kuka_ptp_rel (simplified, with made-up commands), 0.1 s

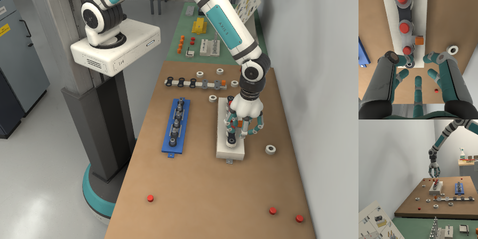R joints -1 45 91 0 44 31, 651 9 968, 0 -1 -100, 87 -50 0, 47, tips 0 -31 147, 30 -10 146, 19 25 147, -18 26 146, -30 -10 147. Torso joints 793. Base. Camera 805 -648 1620, -39 61 -69, 85 53 0

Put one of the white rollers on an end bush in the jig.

PTP_REL {A1 -0.88, A2 3.32, A3 -5.20, A4 0.00, A5 1.88, A6 0.88}
GRIP(47.2)
